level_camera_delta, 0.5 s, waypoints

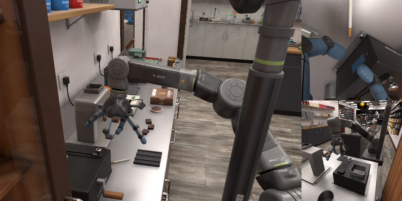R -114 481 737, -10 99 -13, -36 -16 -92, 29, tips 0 -22 133, 114 0 129, 1 22 132, -114 0 129. Camera 596, 1 41 91, 100 -4 0

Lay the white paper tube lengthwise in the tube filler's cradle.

R514584500496496497499t500501500i500500500m500501500r500500500
